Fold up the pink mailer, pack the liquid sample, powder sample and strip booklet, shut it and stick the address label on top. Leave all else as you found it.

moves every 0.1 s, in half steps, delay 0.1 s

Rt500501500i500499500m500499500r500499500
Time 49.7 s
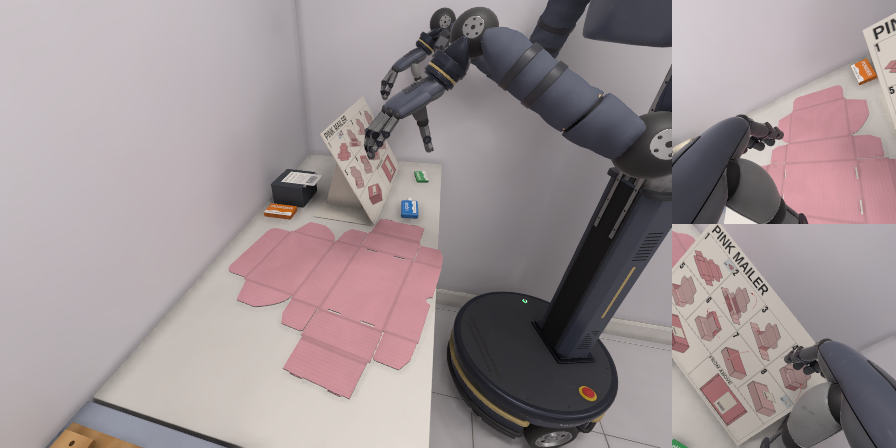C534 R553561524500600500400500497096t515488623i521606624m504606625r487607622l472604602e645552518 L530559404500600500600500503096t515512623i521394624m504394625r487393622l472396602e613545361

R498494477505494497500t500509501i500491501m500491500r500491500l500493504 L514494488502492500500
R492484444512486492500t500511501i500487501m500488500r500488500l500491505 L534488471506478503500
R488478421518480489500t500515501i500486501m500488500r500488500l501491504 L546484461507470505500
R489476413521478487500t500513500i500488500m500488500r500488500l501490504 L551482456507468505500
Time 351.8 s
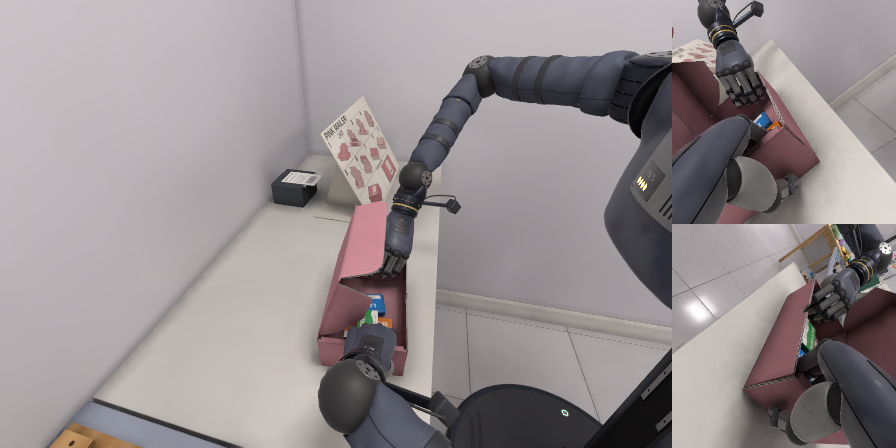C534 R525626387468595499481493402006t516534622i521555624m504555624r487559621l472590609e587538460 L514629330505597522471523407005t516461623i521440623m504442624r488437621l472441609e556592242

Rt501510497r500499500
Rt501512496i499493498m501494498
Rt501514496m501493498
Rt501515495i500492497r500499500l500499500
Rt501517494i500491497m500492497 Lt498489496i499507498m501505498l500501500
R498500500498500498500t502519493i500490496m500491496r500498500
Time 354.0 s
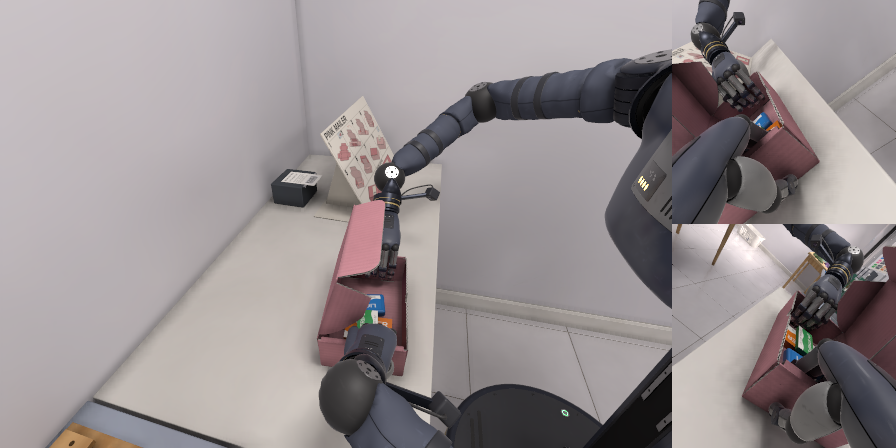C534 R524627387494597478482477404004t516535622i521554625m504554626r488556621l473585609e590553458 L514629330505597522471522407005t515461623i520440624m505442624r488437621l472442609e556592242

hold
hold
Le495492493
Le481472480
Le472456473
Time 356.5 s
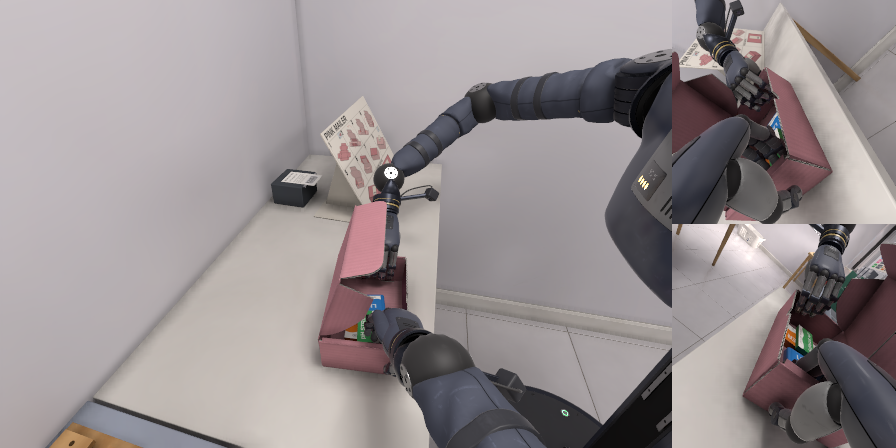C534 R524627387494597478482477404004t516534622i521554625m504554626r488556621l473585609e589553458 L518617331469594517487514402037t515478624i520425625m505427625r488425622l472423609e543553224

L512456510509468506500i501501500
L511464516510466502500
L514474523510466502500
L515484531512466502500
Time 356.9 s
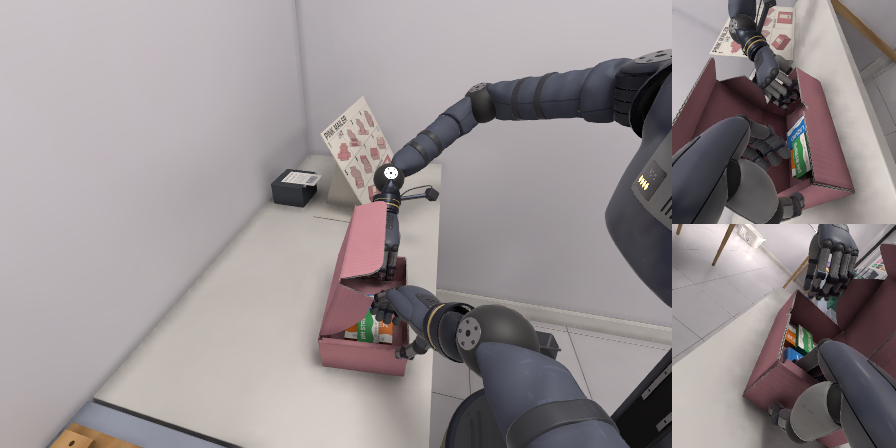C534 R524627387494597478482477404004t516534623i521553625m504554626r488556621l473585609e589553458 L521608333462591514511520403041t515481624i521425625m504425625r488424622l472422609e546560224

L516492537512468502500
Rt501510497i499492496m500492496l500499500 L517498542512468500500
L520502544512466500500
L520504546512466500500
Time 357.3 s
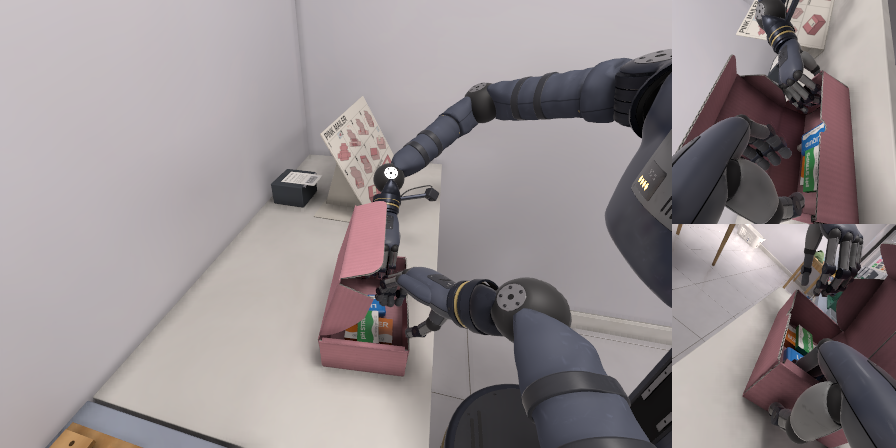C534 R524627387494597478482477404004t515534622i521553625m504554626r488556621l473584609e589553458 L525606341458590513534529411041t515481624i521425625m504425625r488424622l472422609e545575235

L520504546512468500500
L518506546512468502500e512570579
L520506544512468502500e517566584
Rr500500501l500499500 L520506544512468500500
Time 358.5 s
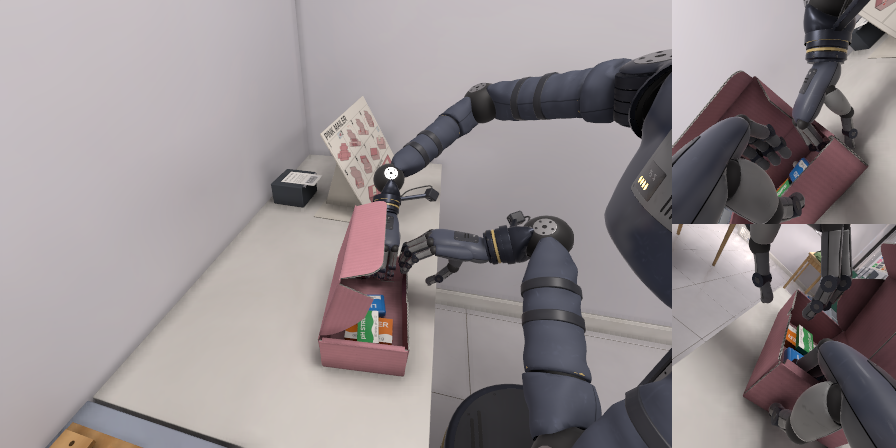C534 R524627387494597478482477404004t515534622i520553624m503553625r487556621l472583609e589553458 L537609371448585504580551468041t515481624i521425625m504425625r488424622l472422609e564607289

Rm501492496r501500500l500499500 L508522556514476511500e524500571
L505512531507486507500e509496542
hold
L498500500
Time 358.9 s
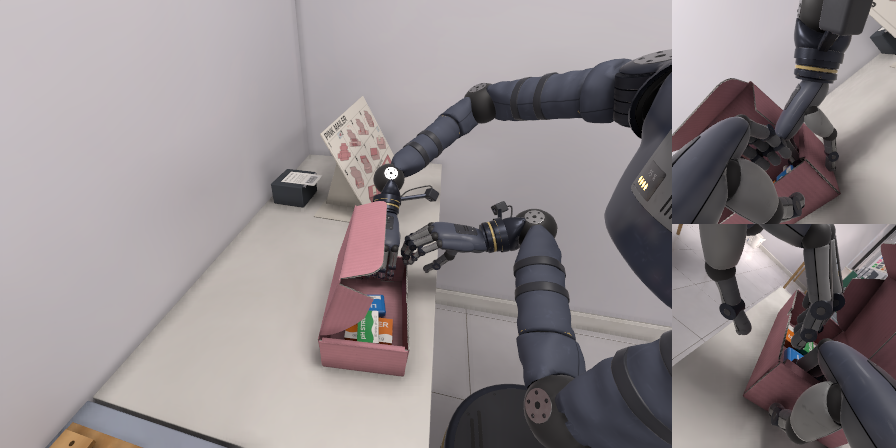C534 R524627387494597478482477404004t515534622i520553624m504553625r488556621l472582609e589553458 L539612381442581503580557484041t515481624i521425625m504425625r488424622l472422609e567607299

hold
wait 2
L498502502
hold
hold
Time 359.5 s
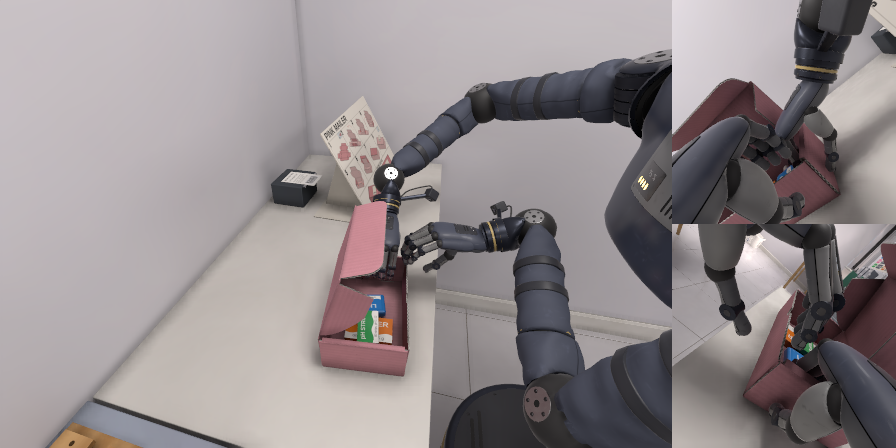C534 R524627387494597478482477404004t515534622i520553624m504553625r488556621l472582609e589553458 L539613381442582503580557483041t515481624i521425625m504425625r488424622l472422609e567607299

L497508508502500502500
Rr499500500l500499500 L494514513501500506500
L496516509
L497512506502500502500
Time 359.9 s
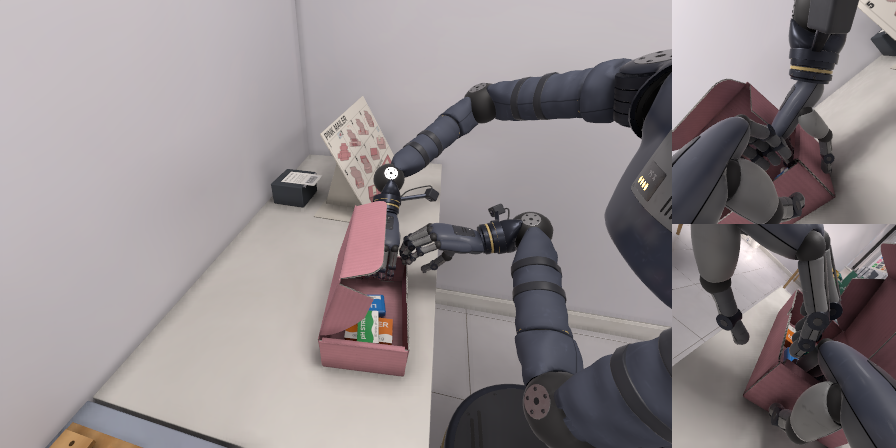C534 R524627387494597478482477404004t515534622i520553624m504553625r488556621l472581609e589553458 L538615382440580503579560484041t515481624i521425625m504425625r488424622l472422609e567607300

Rr500498499l500499500 L498512502
L498512500500500500500
L498514500
L498516500
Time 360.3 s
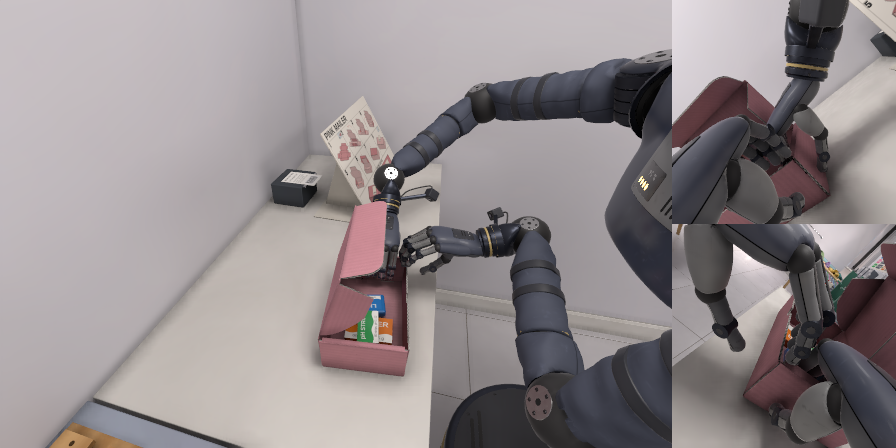C534 R524627387494597478482477404004t515534622i520553624m504553625r487556621l472581609e589553458 L538616383439579504578561484042t515481624i521424625m504425625r488424622l472422609e568607299

Rm501491496r500499500l500499500 L496518499
L494520499
hold
L494518499i500506500
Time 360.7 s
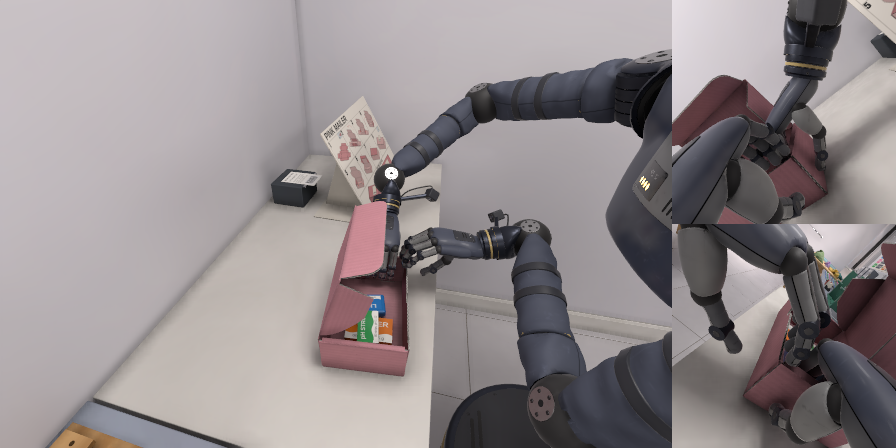C534 R524627387494597478482477404004t515534622i520553624m504553625r487556621l472580609e589554458 L539617383438579505577562485043t515481624i521421625m504425625r488424622l472422609e568608299

hold
Li500508500
Li500509500
Li500510500
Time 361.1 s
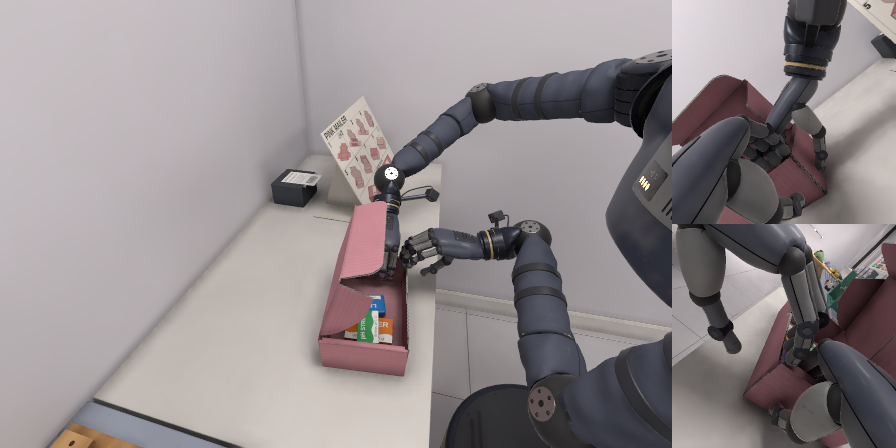C534 R524627387494597478482477404004t515534622i520553624m504553625r487556621l472580609e589554458 L539617383438578505577562485043t515481624i521421625m504425625r488424622l472422609e569608299

Li500511500
hold
Li500512500
hold
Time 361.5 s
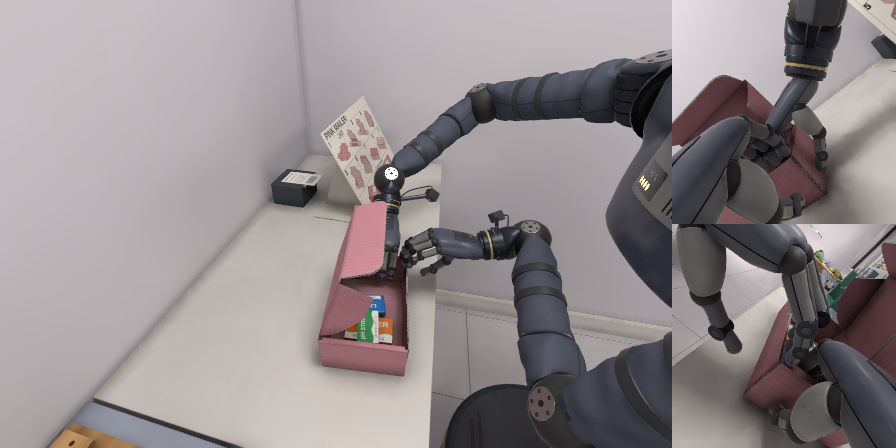C534 R524627387494597478482477404004t515534622i520553624m504553625r487556621l472580609e589554458 L539617383438578505577562485042t515481624i520422626m504425625r488424622l472422609e568608299

Li501512499
Li501513498
hold
hold
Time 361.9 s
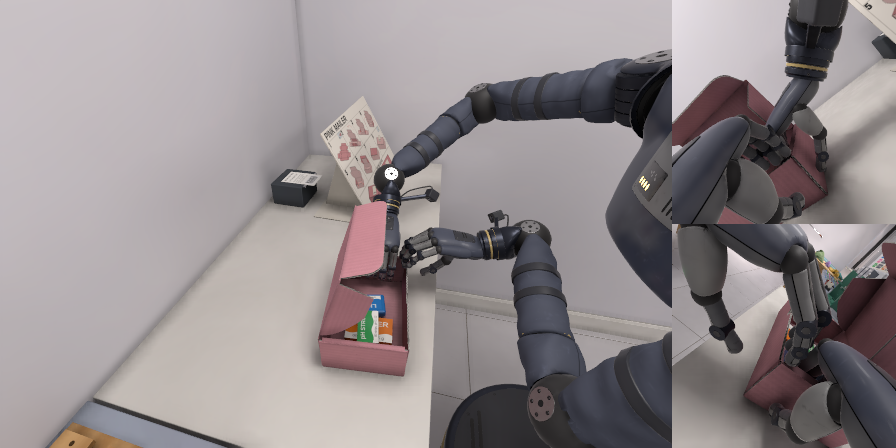C534 R524627387494597478482477404004t515534622i520553624m504553625r487556621l472580609e589554458 L539617383438578505577562485042t515481624i521423626m504425625r488424622l472422609e568608299

Li500513498
hold
Li500514498e481492503
Le466484506
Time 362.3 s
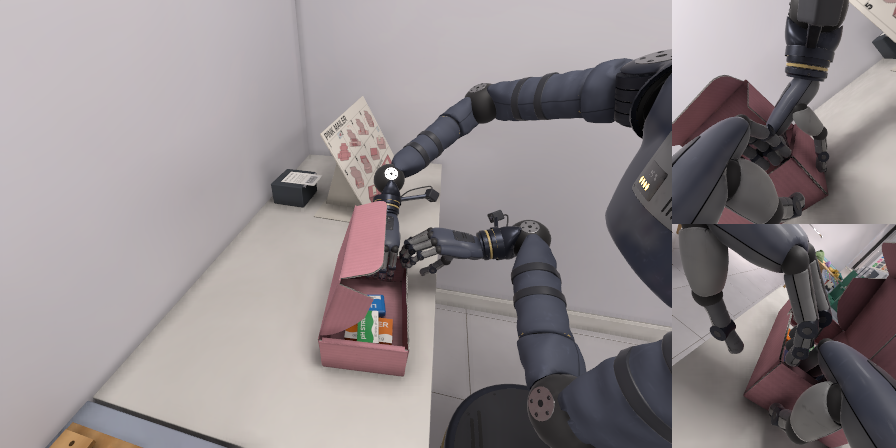C534 R524627387494597478482477404004t515534622i520553624m504553625r487556621l472580609e589554458 L539617383438578505577562485042t515481624i521423626m504425625r488424622l472422609e567607299

Le466482506
L496520501492496497500i500515497
L496522501490492500500
L498526502489488502500i500515497
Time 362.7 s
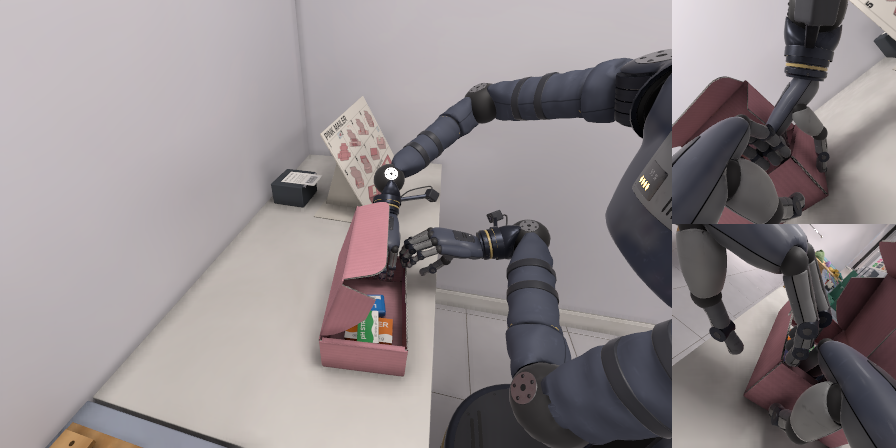C534 R524627387494597478482477404004t515534622i520553624m504553625r487556621l472580609e589554458 L538617383436577502576564486042t515481624i521423625m504425625r488424622l472422609e563604302

L498528502489488502500i500516497
L496528501488488500500
Rt503510497i500493497l500499500 L496528501488488500500i500518497
L494528501490492498500i500519497
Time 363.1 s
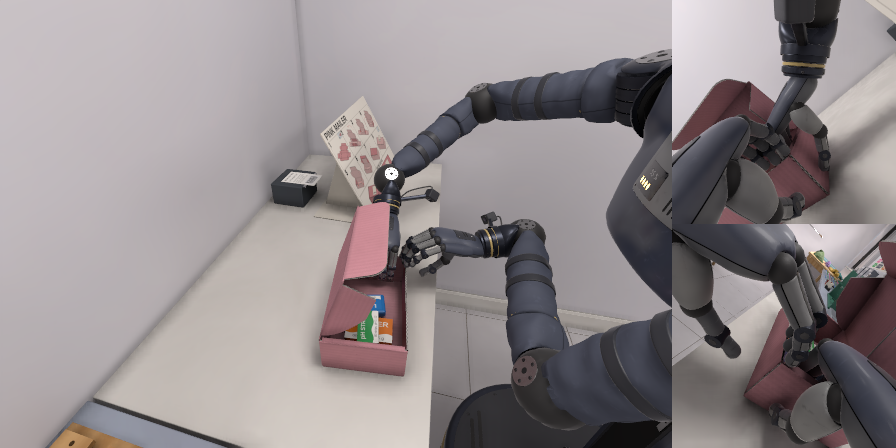C534 R524627387494597478482477404004t515534622i521553624m504553625r487556621l472579609e589554458 L539618384432573492573568490043t515481624i521421625m504425625r488424622l472422609e566604308

Li500521497
hold
Li500522497
Rt502509498i499494498m500492496 L492524497i500523497m501500501
R501508504t501504499i500497499m500496498r500499500 L493514495496502489500i501524497
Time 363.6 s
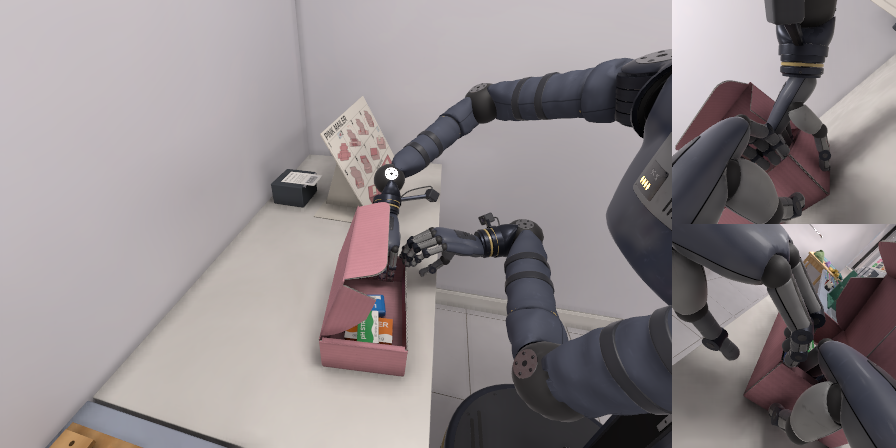C534 R524627387494597478482477404005t515534622i521553624m504553625r487556621l472579609e589554458 L539618384431572491572569490043t515481624i520421625m504425625r488424622l472422609e566604309

R501506506502500498500t500499500i500501500m500501500r500501500 L494500491498506487500i501525496e504510478
R501504506504500501500t500498500i500502500m501502500r500502500l500502500 L494486489498510487500e503510472
R503504507504502503500t500496500i500502500m500502500r500503500l500503500 L499478486499512486500i499521495m499500499e493506472
R503504505504502503500t500495500i500503499m500503499r500504500l500505500e501490504 L499476471497516483500i499514495e482504454
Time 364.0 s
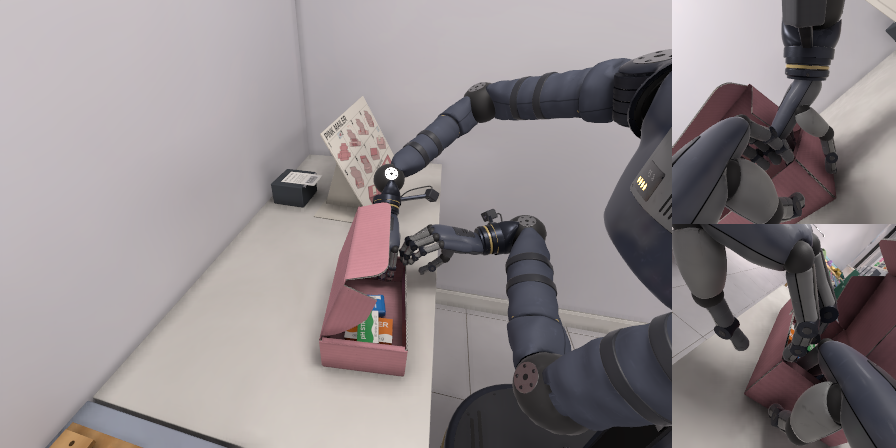C534 R524628388493598480482479404010t515532622i521556625m504557626r487558622l472580609e590553459 L538615382436576495576563485033t515481624i522441623m504425626r488424622l472422609e566605304

R502502500503502505500t500488501i500515500m500513499r500514500l500510499e500490502 L494472452495524481500i499493501e488512429
R505498495506502513500t500486502i500518500m500521499r501512500l500510499e509486508 L490474441491528480500i500482504e487510414
R512490490512504523500t500490501i500515500m500517499r501509500 L489476439491530482500i500483504
R514478492513506527500t500497501i500506500m500507500r500507500l500503499 L488480443490532486500i500490501
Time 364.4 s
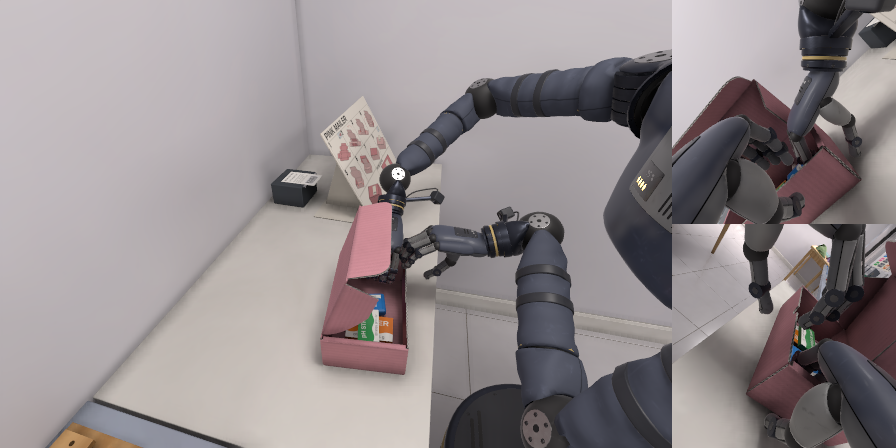C534 R525627387483597485482482403041t515518624i521573625m504575625r488571622l472592608e592549461 L537609371447585503579551466039t515481624i521429625m504425625r488424622l472422609e562606287

R511466494512504524500l501499500 L483486446487532492500i500496500
R509458494511504520500i500500501 L479490449487532496500
R510458492509504518500l501498501 L476494451489534496500e457462409
R510460490505502515500 L476496453488534498500e458452407
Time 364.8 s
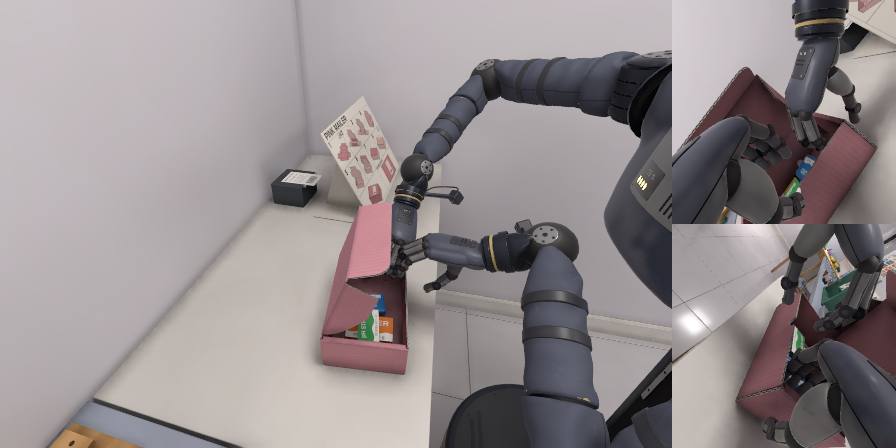C534 R527619386467594494481487403042t515519624i521575626m504576625r487576622l473591608e593537463 L533607360453588507570543443041t515481624i521425625m504425625r488424622l472422609e553601268

R508460487502500513500e506464503 L476496453488534498500e464446408
R508460487501500508500l500497500e513486506 L478496455488534498500e470438407
R508462487501502506500l499497500e515498509 L478496455488534498500
R507464483501502506500l499496500e511500506 L476496455488534498500
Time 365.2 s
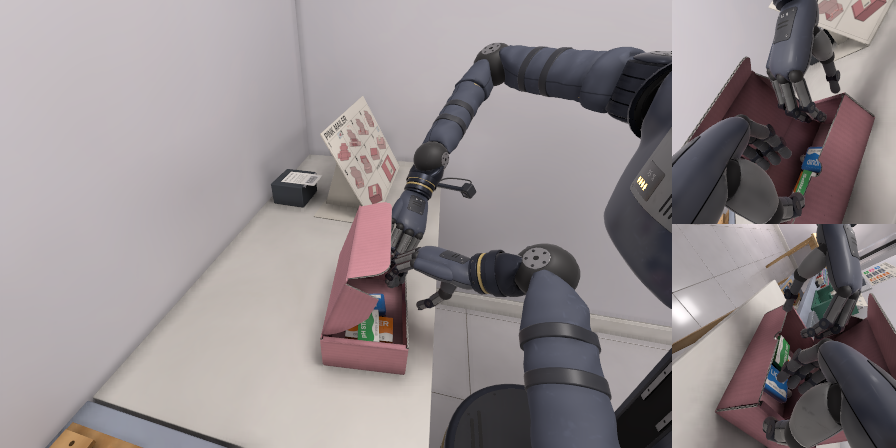C534 R529610384460591495482487403042t515519625i521575626m504576625r487576622l473587609e595532464 L528606350456589511553536423041t515481624i521425625m504425625r488424622l472422609e546587248

R506466481501500506500l500495500e508502503 L476496453488534498500
R506472477501500504500l500493500 L476496453488534498500
R509480473499500504500l500493500 L476496455488534498500
R506488481 L474498453488534498500
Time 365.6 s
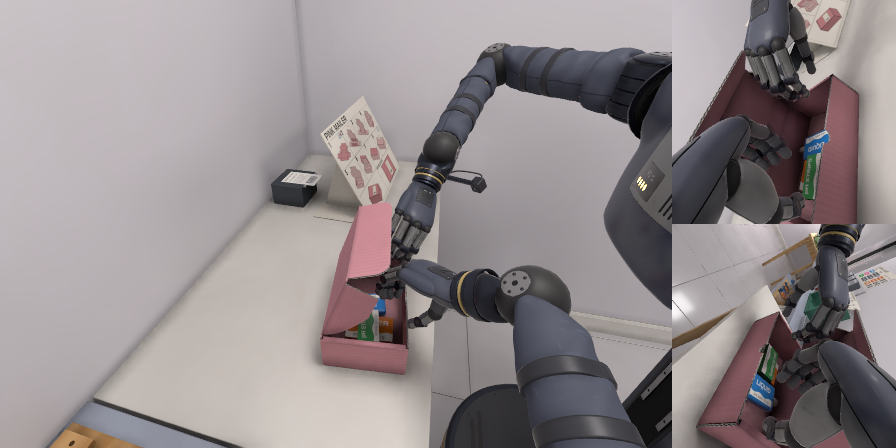C534 R530604378456590495482486403042t515519625i521575626m504576625r487576622l472580609e596534465 L523605340460591513532527409041t515481624i521425625m504425625r488424622l472422609e544570231

L472498450489534496500
L471500444491532492500
L469500437494528487500
L469500435495524483500
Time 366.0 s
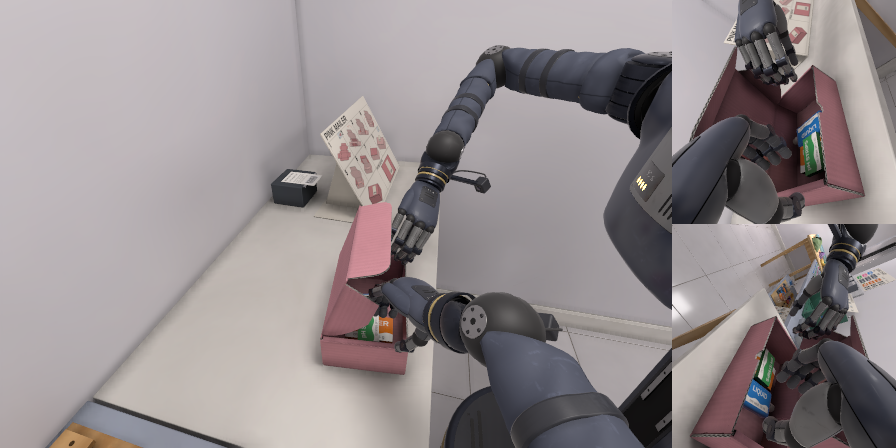C534 R530603378456590495482486403042t515519625i521575626m504576625r487576622l472578609e596534465 L518605328468594516510520402041t515481624i521425625m504425625r488424622l473422609e547553219

L469502437497518483500
L468506439497516483500
L474504451499514484500
L488502474
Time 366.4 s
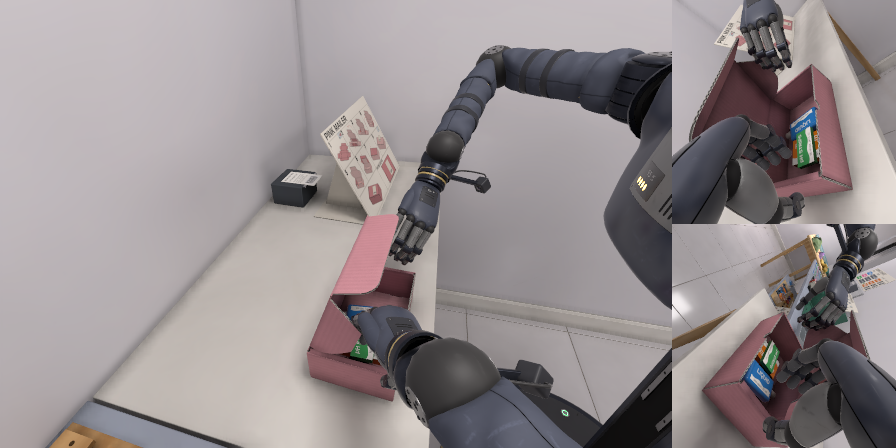C534 R530603378456590495482486403042t515519625i521575626m504576625r487576622l472578609e596534465 L512605316481597517500518402041t515481624i521425625m504425625r488424622l473422609e551544214

Ll500501501
hold
hold
Ll500502500
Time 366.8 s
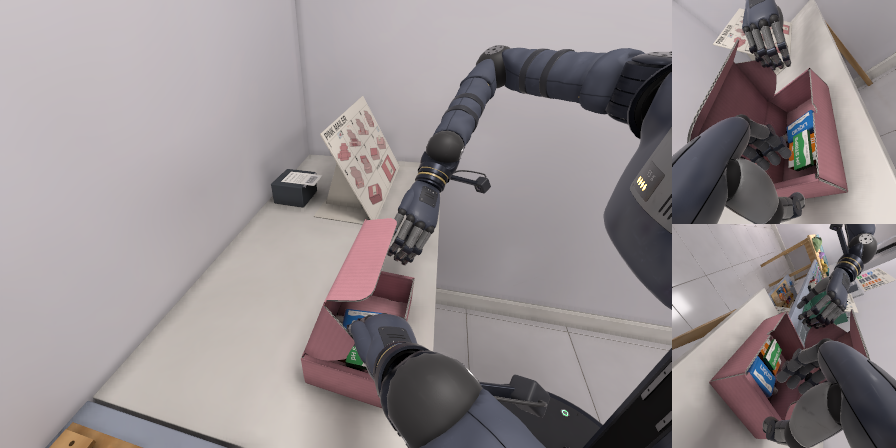C534 R530603378456590495482486403042t515519625i521575626m504576625r487576622l472578609e596534465 L511605315483597517499518402041t515481624i521425625m504425625r488424622l473422610e551544214

Ll499501500
L502502498
hold
Ll500500499
L500500500
hold
R502500500500502500500t500497500i500502500m500502500r500502500l500502500 L500500500500502500500t500504500i500496500m500497500r500497500l500497500
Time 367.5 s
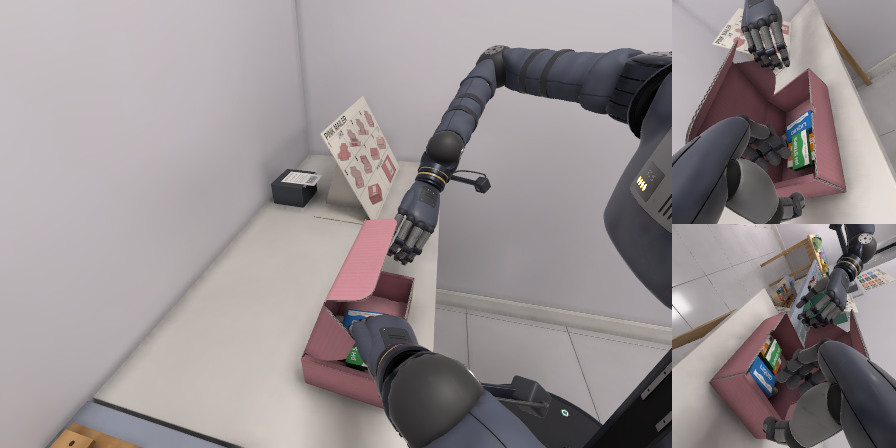C534 R530603378456590495482486403042t515519625i521575626m504576625r487576622l472578609e596534465 L512606315483597517499517402041t515481624i521425625m504425625r488424622l472423609e552544214

R508488503499512494500i500503500m500503500r500503500l500503500 L501500508500512500500l500496500
R512474510496524487500t500497500 L503498517500526500500
R514466515493530484500 L512498512500528502500
R516464515493530484500 L522496502501522506500
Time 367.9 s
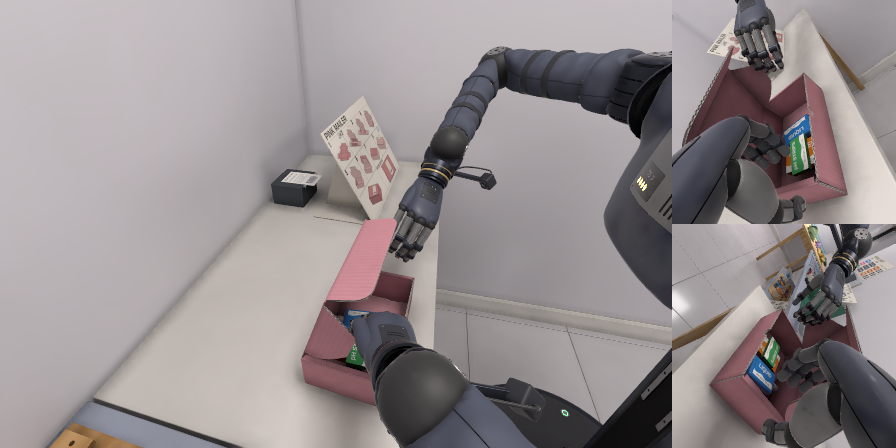C534 R532599379461592498470486406047t515516625i521578626m504578625r487579622l472581609e600535466 L512605317485597519487517402048t515485624i521422625m504422625r488422621l472419609e549546216

R516464515495530485500 L517494471507510507500
R516464513495532485500 L507494436514498502500
R514464511493532484500 L486500410519494493500
R512464510493530482500 L465504402523496488500
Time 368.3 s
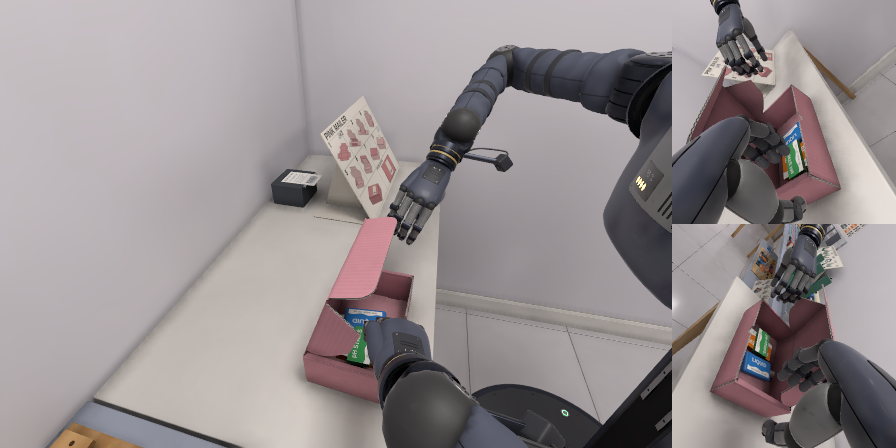C534 R536592382472596501447486416048t515516625i521578626m504579625r487579622l472581609e605534468 L515604309483595527481524405048t515485624i521422625m504422625r488422621l472419609e559542209

R506468511493530482500 L452502426520494481500
R502470511493530484500 L453500459517492473500
R496470509490532486500 L459500489512490468500
R491472506488532486500 L466500508506488465500
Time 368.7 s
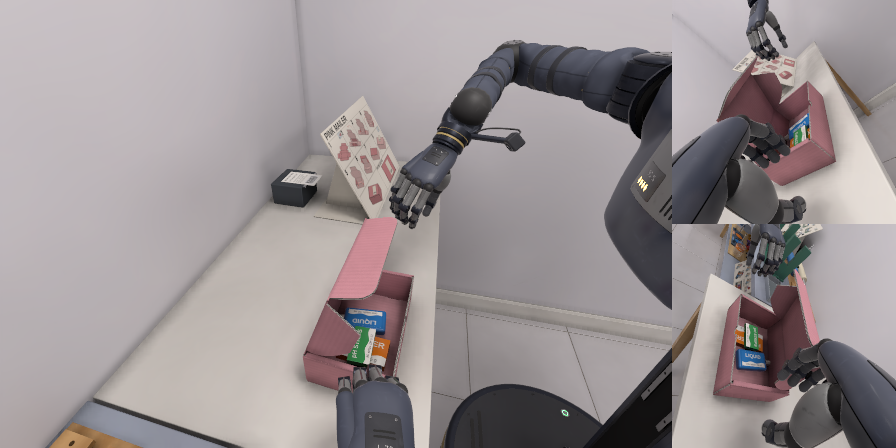C534 R538585385484599500428489432048t515516625i521578626m504579625r487579622l472581609e606531468 L506605295497592540492539408048t515485624i521422625m504422625r488422621l472419609e559544209

R484474501486530485500e485484495 L468498519504488464500e459516527
R478474498486528485500 L469498523504488464500e462518528
R470476497486530487500 L469498523502488466500e464518528
R466478496486530489500 L471500523502488466500
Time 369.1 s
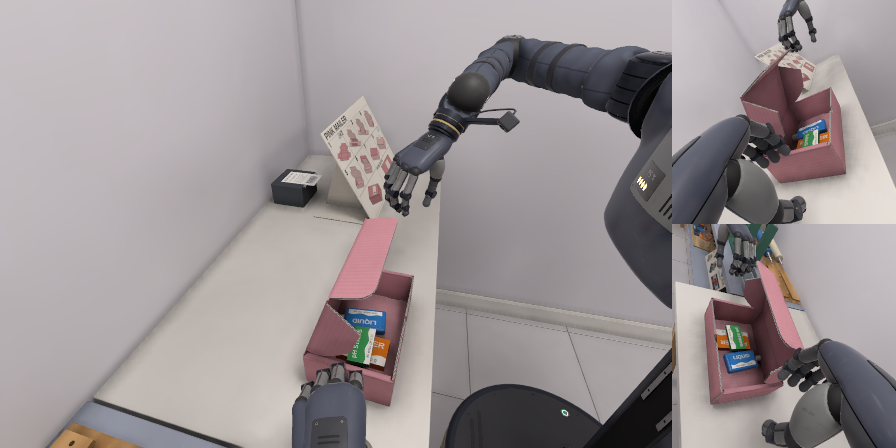C534 R534579385495600493413492451048t515516625i521578626m504579625r487579622l472581609e602528467 L500604299518588544511543410048t515485624i521422625m504422625r488422621l472419609e551548215

R467480494486530489500 L469498523504488466500
R467480494486530489500 L471500523504490464500e474534532
R467478494484530489500 L471500523504490464500e478542535
R467480494484530487500 L471502523504488466500e482542533
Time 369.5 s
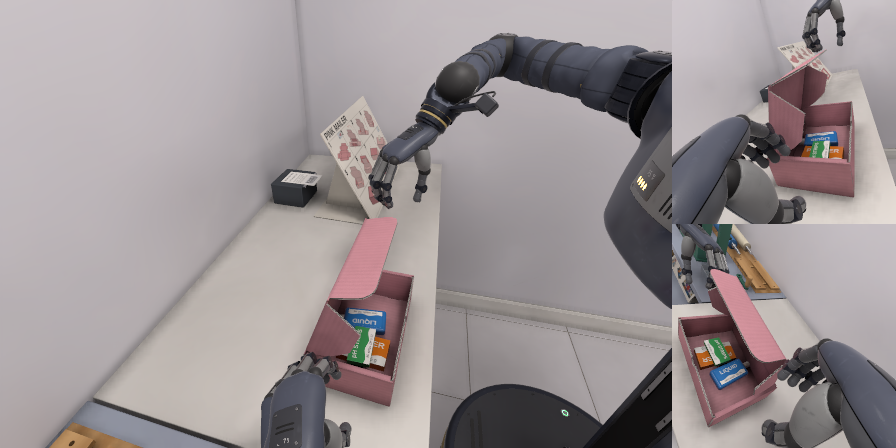C534 R527575383500598482404495473048t515516625i521578626m504579625r487579622l472581609e596527465 L494603305537579549529540413048t515485624i521422625m504422625r488422621l472419609e545555223

R467480494486530489500 L471500523504488466500e481540535
R467478494486530489500 L473500524504488466500e481540537
R466478496484530489500 L472500521502488466500e485540538
R466480496484530489500 L472502521502488464500e487538540
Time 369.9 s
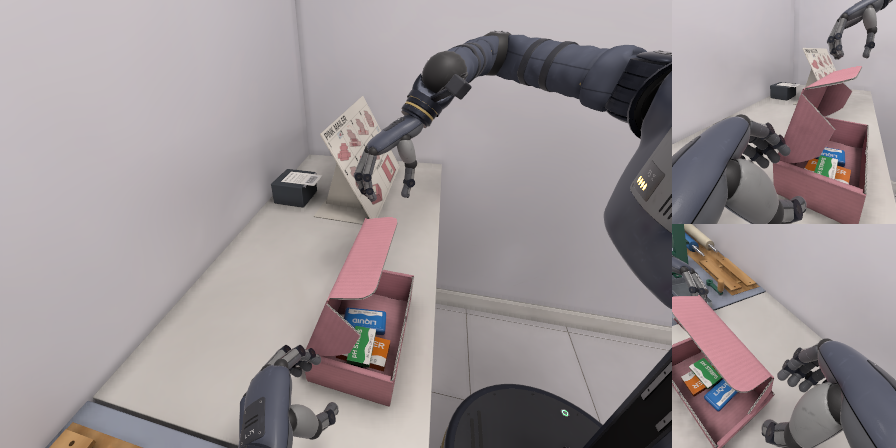C534 R520570381504595470400503496048t515516625i521578626m504579625r487579622l472581609e591526462 L488603310551566555546532418048t515485624i521422625m504422625r488422621l472419609e541563231

R467480494486528489500 L473502524504488464500e485532540
R467480492486528489500 L473502524504488466500e485528540
R466482488484530487500 L473500524504488466500e485522540
R463482481484530487500 L473502524504488466500e484520542
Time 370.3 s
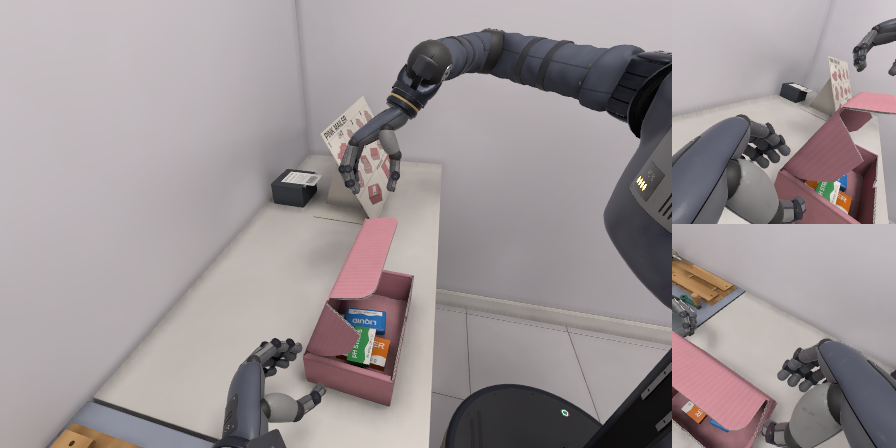C534 R512566379504591458402512517048t515516625i521578626m504579625r487579622l472581609e585524458 L483603315562549561561520423048t515485624i521422625m504422625r488422621l472419609e537570240

R460490460488524486500 L471504525504488466500e484522546
R461502436493518484500 L470510531504488466500
R462512416497510485500 L463522546503490470500
R466520407499504486500 L456536563502492478500
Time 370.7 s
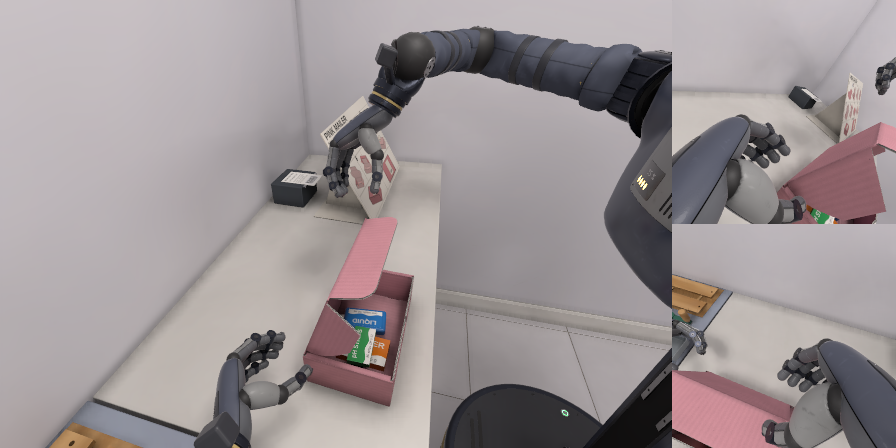C534 R504564368506587450408525531048t515516625i521578626m504579625r487579622l472581609e571523447 L476604322566530568571505429048t515485624i521422625m504422625r488422621l472419609e533574252

R473526410500500490500e438496426 L465546579498490489500
R482530420503500496500 L481550586494484499500
R492532432503500505500 L505544586
R498538443504500511500 L527536586500500502500
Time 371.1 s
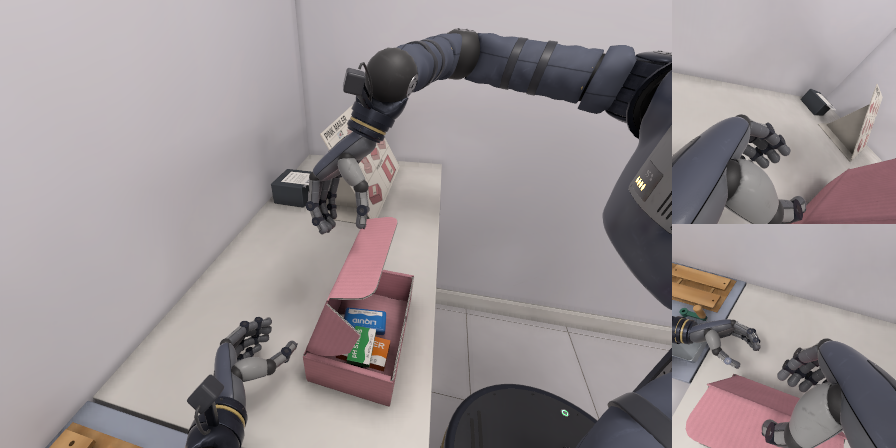C534 R499570350512586451410530532048t515516625i521578626m504579625r487579622l472581609e560523432 L470614339562527574576499436048t515485624i521422625m504422625r488422621l472419609e530577268

R500528467 L537532588500506500500
R500510490501500504500 L537530586500504500500
L526520558500502500500
hold
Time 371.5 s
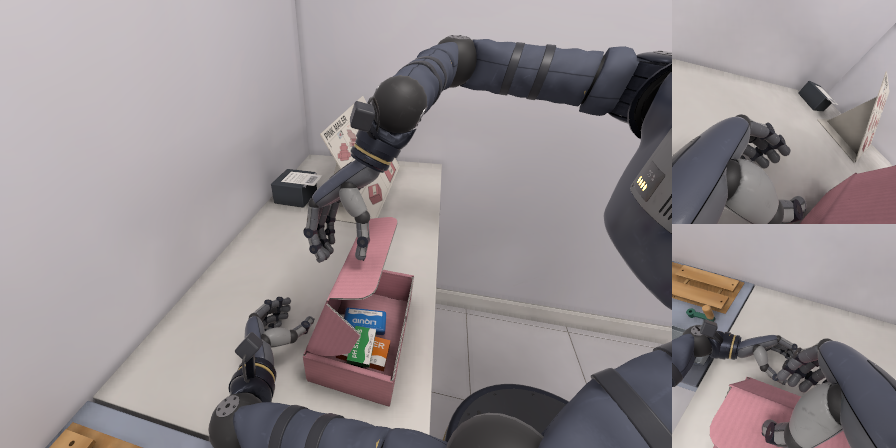C534 R498575344507588453409525532048t515516625i521578626m504579625r487579622l472581609e558525429 L478620357565526572574499433048t515485624i521422625m504422625r488422621l472419609e532582277

L500498500
hold
L500500500
hold
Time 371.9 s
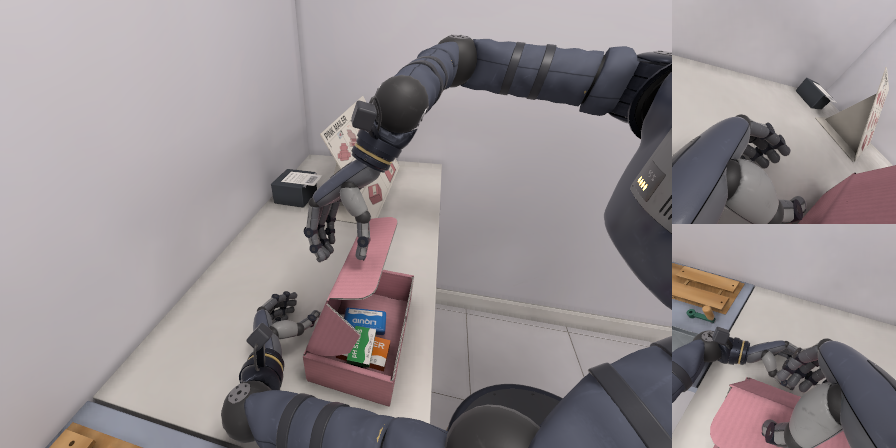C534 R498575344507588453409525532048t515516625i521578626m504579625r487579622l472581609e558525429 L478620358565526572574499433048t515485624i521422625m504422625r488422621l472419609e532582277

hold
R502500502 L500498500
hold
hold
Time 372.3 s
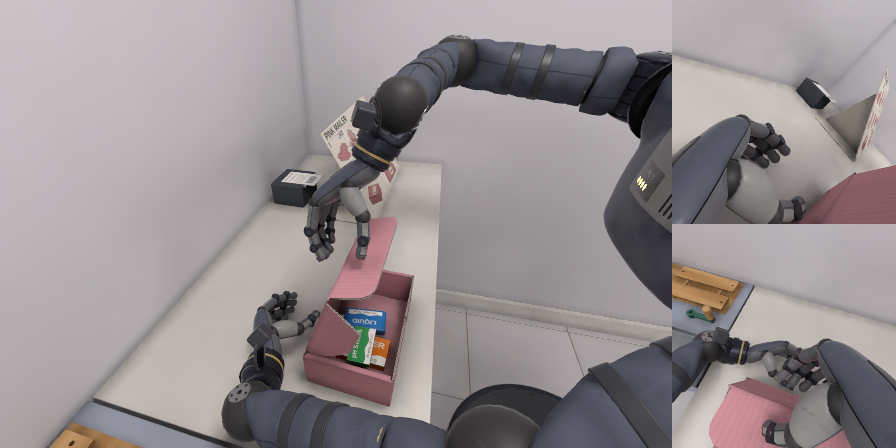C534 R498575344507588453409525533048t515516625i521578626m504579625r487579622l472581609e558525429 L478620358565526572574499433048t515485624i521422625m504422625r488422621l472419609e532582277

hold
R513512498501500504500 L506500499502500500500
R525522496503498509500 L513500498502502498500
R523522496503498509500 L514502499502504498500
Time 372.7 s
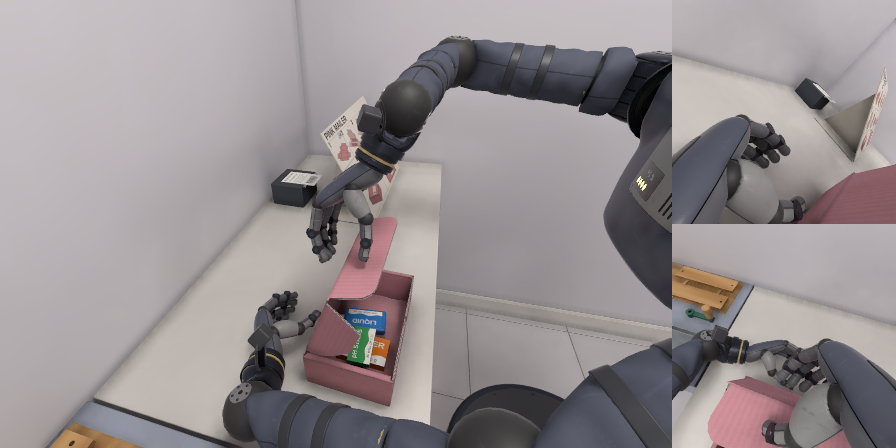C534 R501577344505588454408522532048t515516625i521578626m504579625r487579622l472581609e559526430 L479620358565525572574500433048t515485624i521422625m504422625r488422621l472419609e532582276

R517514497503500507500 L514502501
R515512497504500509500
R521512494507500516500 L502500498
R528516491508500524500
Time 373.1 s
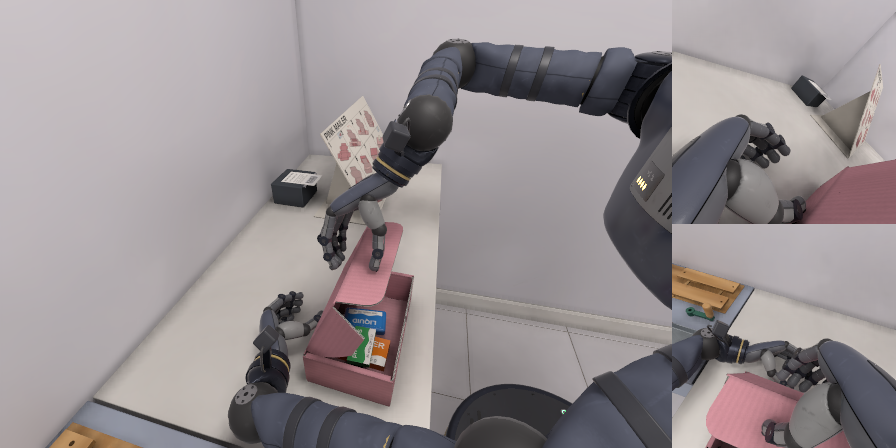C534 R504580343498590457406513533047t516516624i521578626m504579625r487579622l472581609e559526431 L481621358566525571573500432048t515485624i521422625m504422625r488422621l472419609e533583275

R533520488509500528500e495506493
R535526488510500532500t499499500e492510488
R537530486512500535500
R535536486512500535500m500499500r500499500
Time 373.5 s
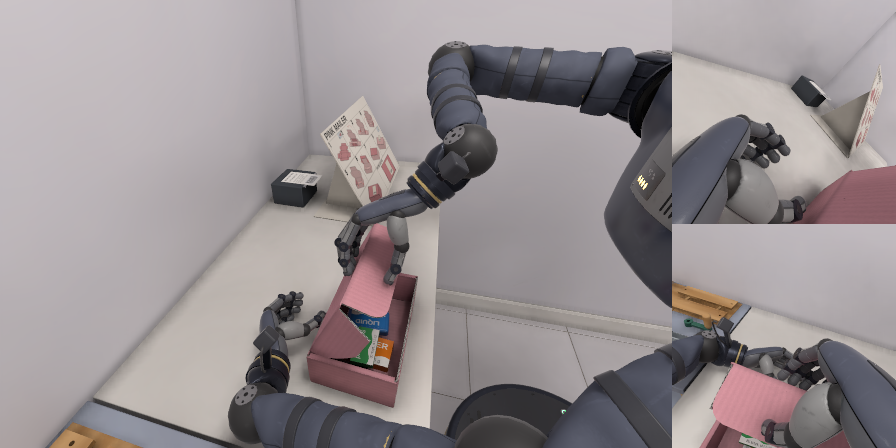C534 R511584341476590464406488533048t516516624i521578626m504579625r487580622l472581609e557529429 L481621358566525571573500432048t515485624i521422625m504422625r488422621l472419609e533583275

R533536486512500533500r500498500
R522524490509500520500
R505508497503500509500
hold
